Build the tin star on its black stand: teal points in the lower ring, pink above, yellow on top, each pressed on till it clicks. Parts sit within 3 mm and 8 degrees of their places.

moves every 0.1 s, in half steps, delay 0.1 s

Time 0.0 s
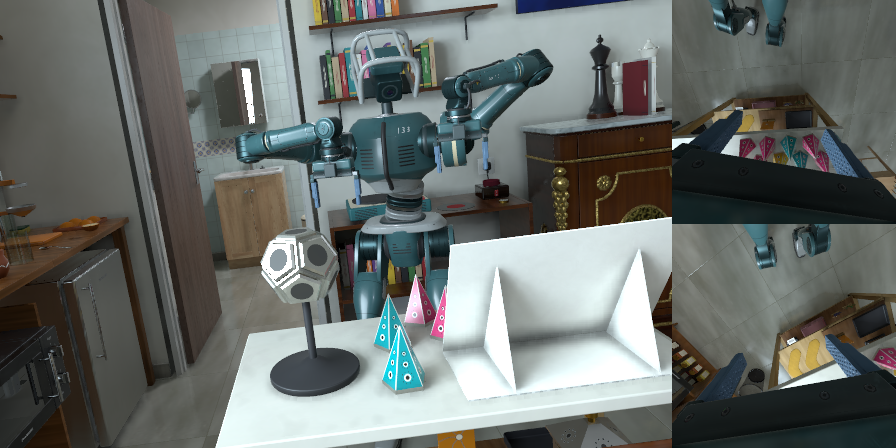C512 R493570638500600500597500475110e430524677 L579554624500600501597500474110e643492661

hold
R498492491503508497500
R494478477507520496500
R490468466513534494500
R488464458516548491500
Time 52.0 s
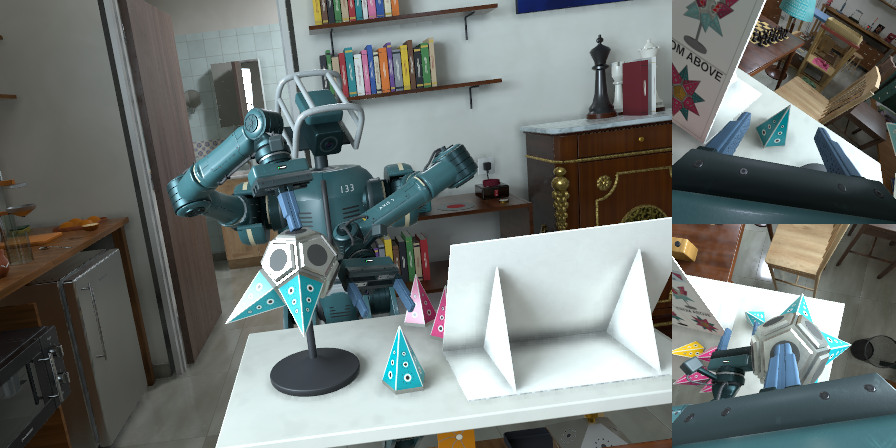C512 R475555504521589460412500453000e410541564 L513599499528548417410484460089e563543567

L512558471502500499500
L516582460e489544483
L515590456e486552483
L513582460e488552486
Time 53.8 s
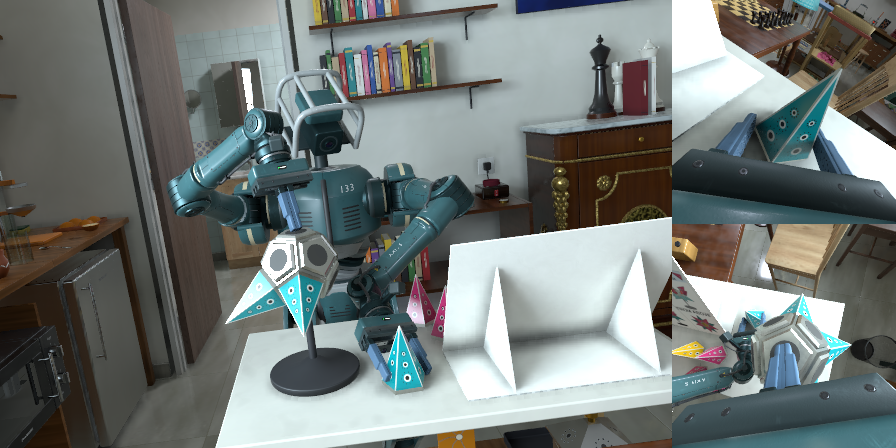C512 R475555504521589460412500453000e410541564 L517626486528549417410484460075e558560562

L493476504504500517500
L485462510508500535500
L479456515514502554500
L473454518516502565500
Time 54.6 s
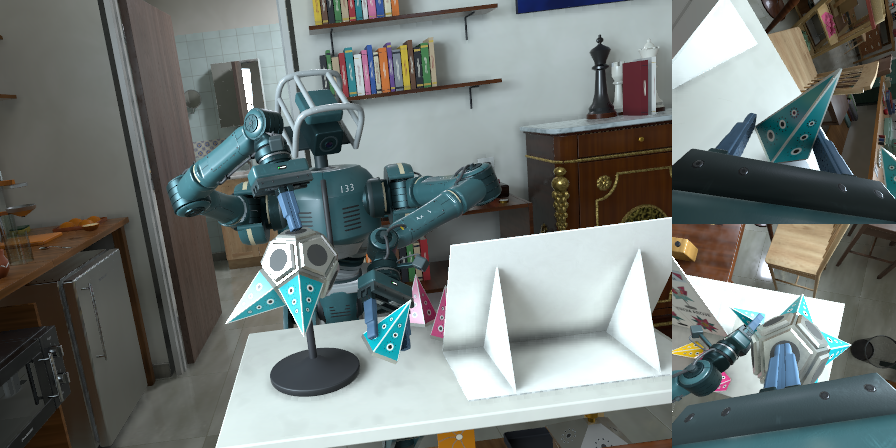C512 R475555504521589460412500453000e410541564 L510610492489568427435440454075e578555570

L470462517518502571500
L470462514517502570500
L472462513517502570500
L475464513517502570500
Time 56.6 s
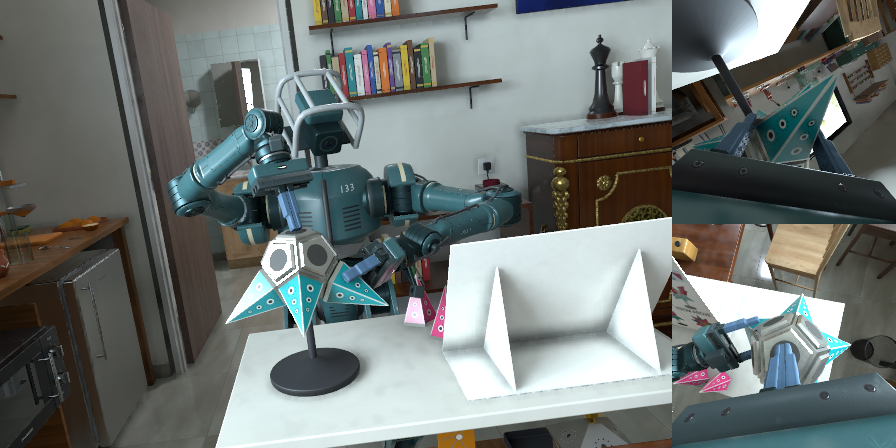C512 R475555504521589461412500453000e410541564 L490584501418519446532436430075e592572579

L480492504
L475490505
L474488506
L478490505
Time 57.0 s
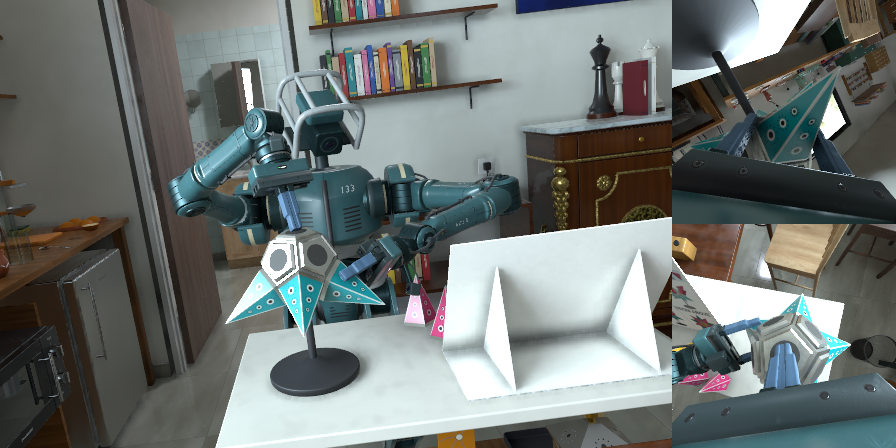C512 R475555504520590461412499453000e410541564 L489584501419521444532436430074e591564578

L492498499
L505506496
L507508496
hold
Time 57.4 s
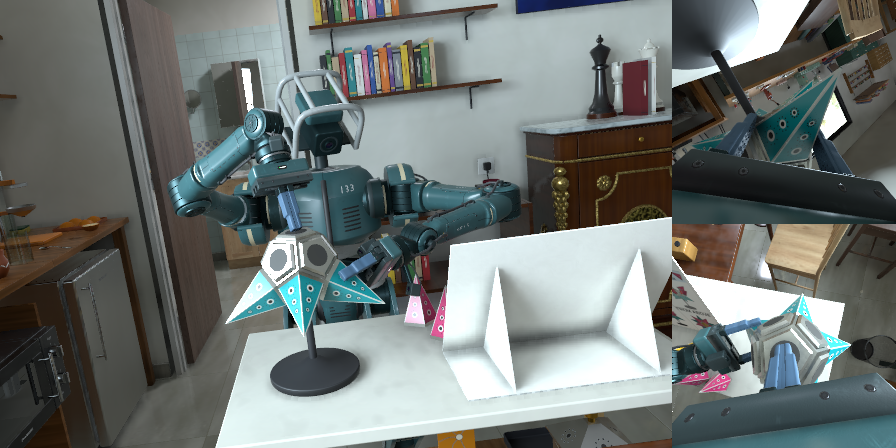C512 R475555504521589460412500453000e410541564 L489584501418519446532436430075e592569579

hold
L506508498502500499514
hold
hold
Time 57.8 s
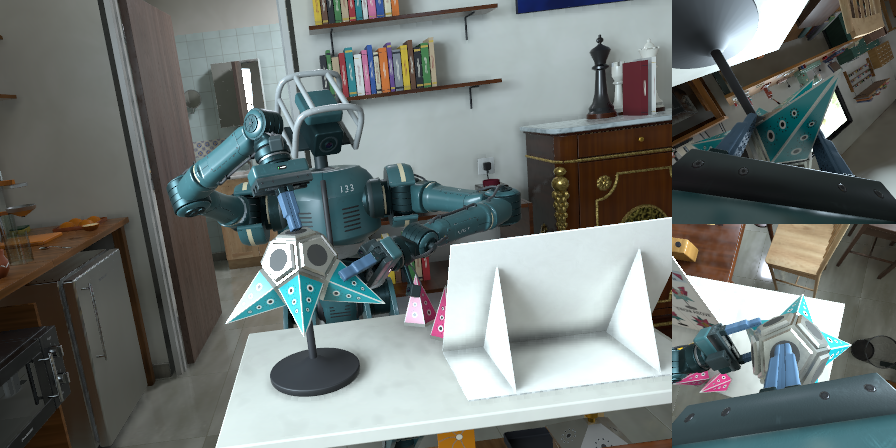C512 R475555504521589460412500453000e410541564 L489585501418519446532436430083e592572579

hold
L504500499
L525496505
L551490514497498500500
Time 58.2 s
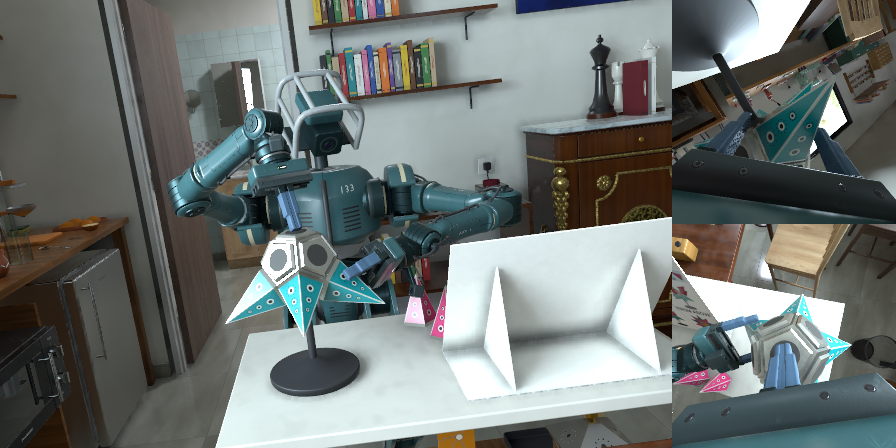C512 R475555504521589460412500453000e410541564 L491584502418519446531436430089e593573579

L583476521481492495500e554492559
L604460528460484489500
L609454531452482486500
Re502508499 L604456533452484486500e553506588
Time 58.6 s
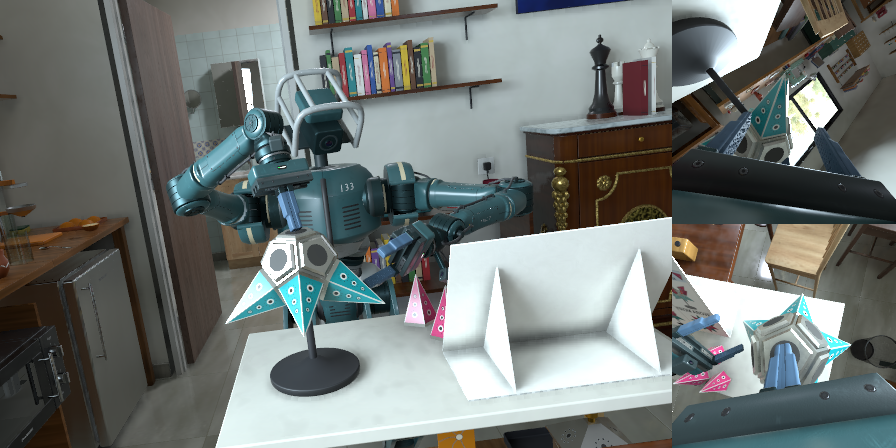C512 R475555504521589460412500453000e409541564 L510578507424511436533422447089e604570592

L606454536446486483500e548504595
L610454544442486478500e541486602
L612454552441490474500e533482608
L609464558444492471500e525492607
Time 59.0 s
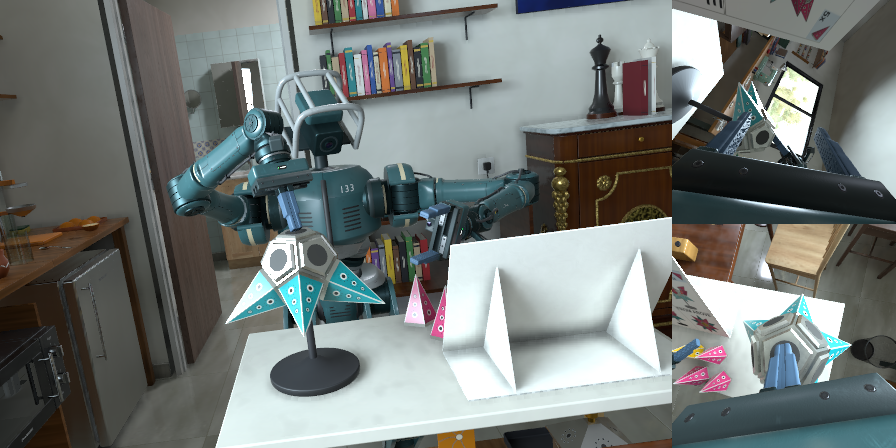C512 R475555504521589460412500453000e410541564 L534567515432492427524404488089e615569613

L608470563446494464500
L606478568450494459500
L608490569454494455500e498514603
L608498569460494450500e490518597
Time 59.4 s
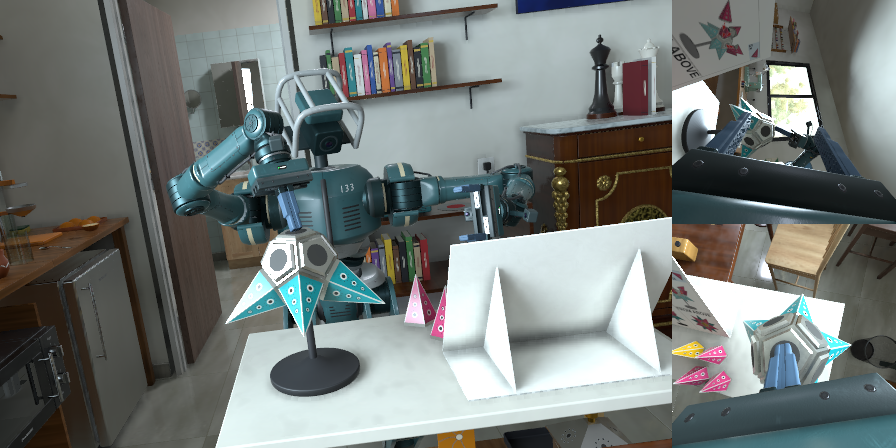C512 R475555504521589460412500453000e409541564 L558561529432481429497404528089e619568637

L606510570469494445500
L606518570475490440500
L608530569484486438500
L608538566493482438500
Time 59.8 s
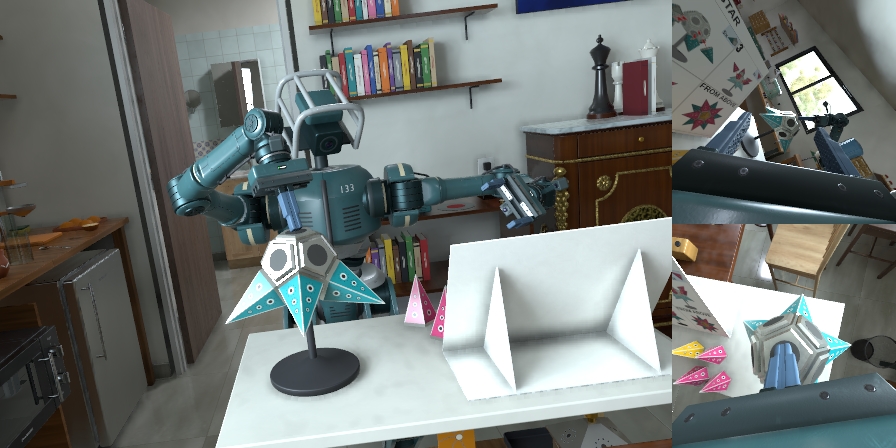C512 R475555504521589460412500453000e410541564 L581563545431494428457423548089e617571657

L609548565500476440500
L608556563505472441500
L610562562512468443500
L608566561516462447500
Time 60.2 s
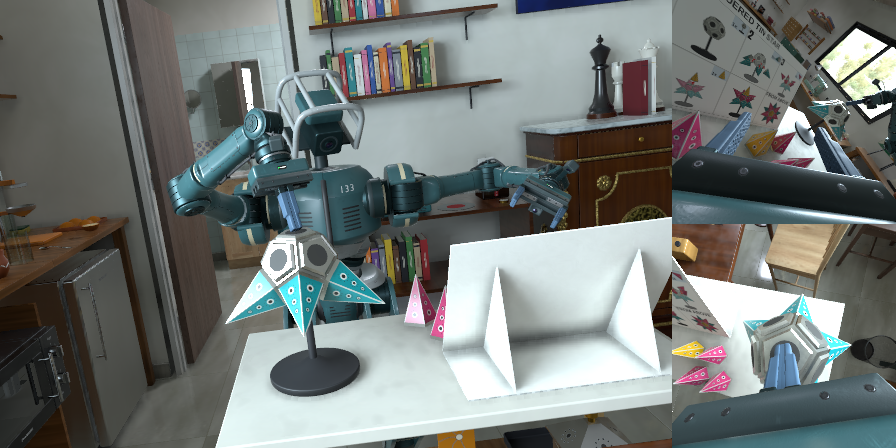C512 R475555504521589460412500453000e410541564 L605574559450521416420452536089e610568674

L601572559520458455500e460472555
L592574553520460462500e464466544
L574568542517468473500e477474525
L556558529511478483500e487488513
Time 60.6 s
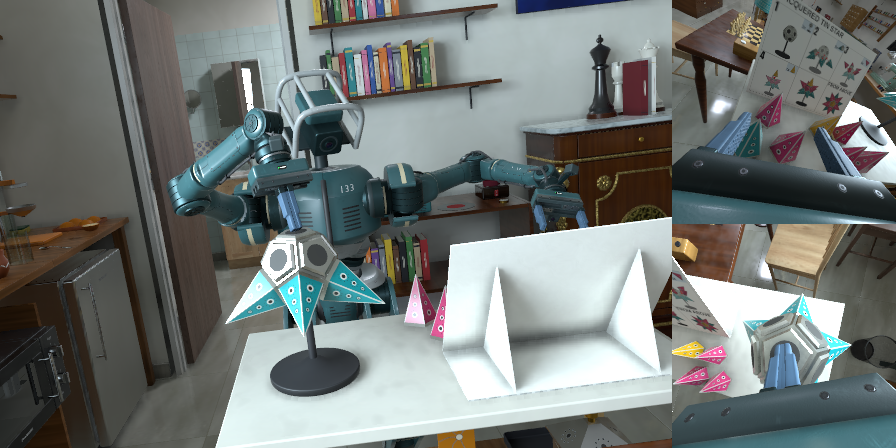C512 R475555504521589460412500453000e410541564 L627590571486543411402478505089e602561686

L533542514e498498501
L515530503503496497500e503506497
L503516495e503502497
L499504496500500500500
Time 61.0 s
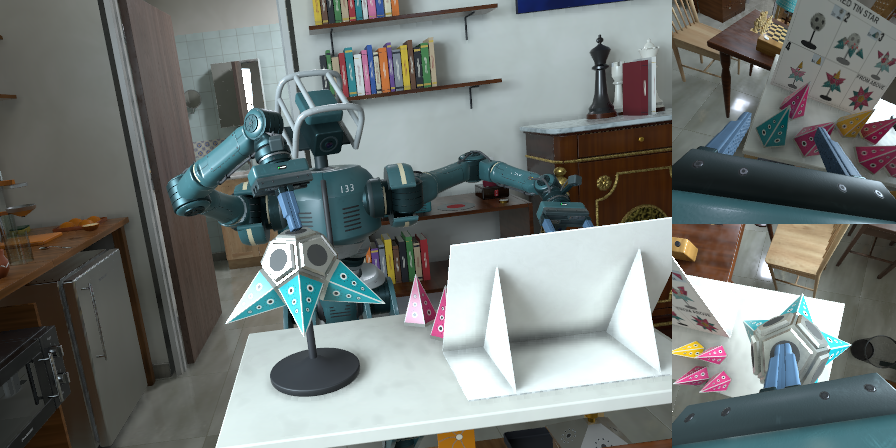C512 R475555504521589460412500453000e410541564 L633598573495547412401484497089e601561688

L499500498
hold
hold
hold
L501528483
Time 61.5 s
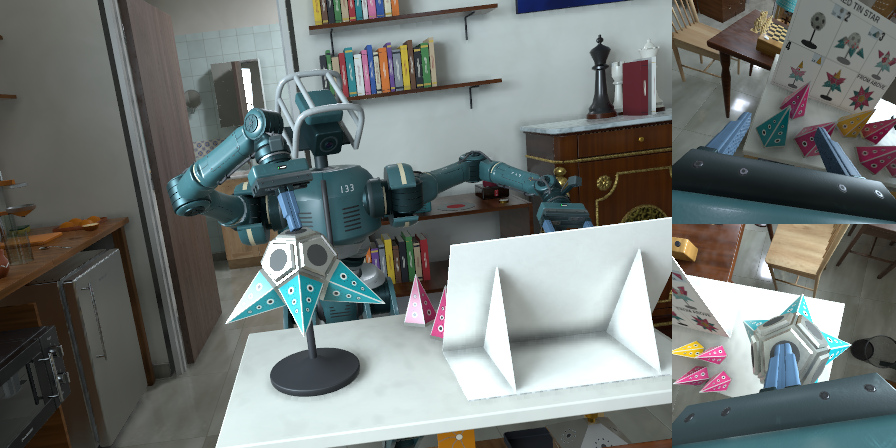C512 R475555504521589460412500453000e410541564 L633598573495547412401484497089e601561688

L501558467
L501578455
L501586452
L500580456
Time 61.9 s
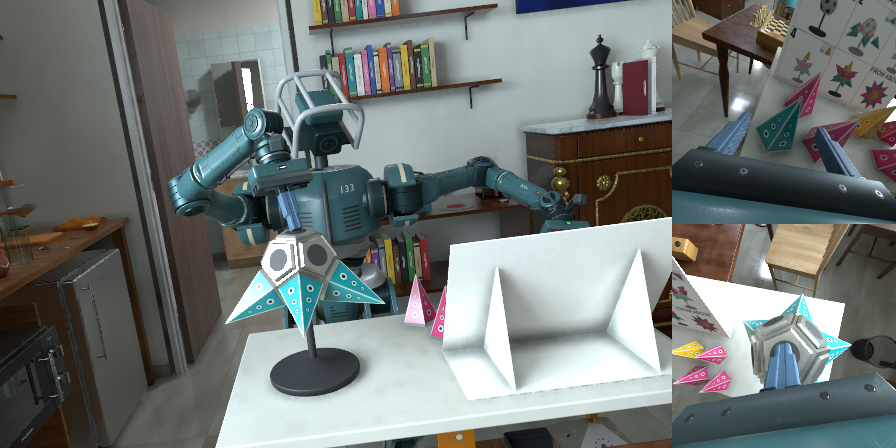C512 R475555504521589460412500453000e410541564 L633613565495546412401484497089e607567680

L499566464502498499500
L498546476
L500528484
L499512493
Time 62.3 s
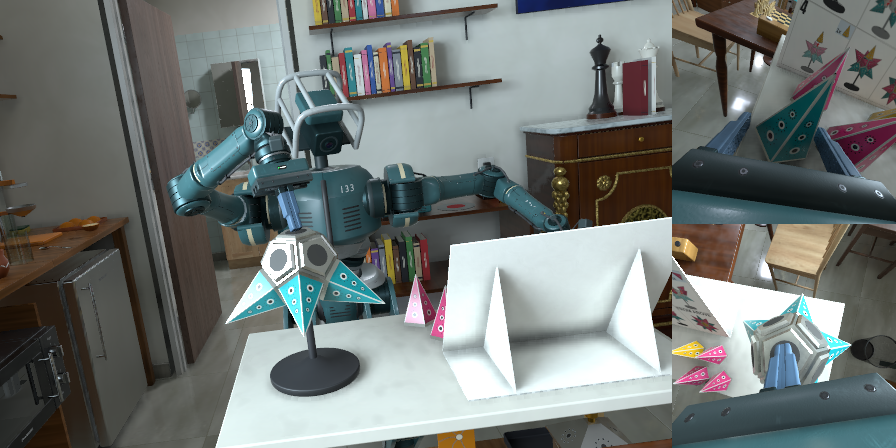C512 R475555504521589461412500453000e410541564 L633624559496547412401484496089e610572674

hold
hold
L500504497
L499508496
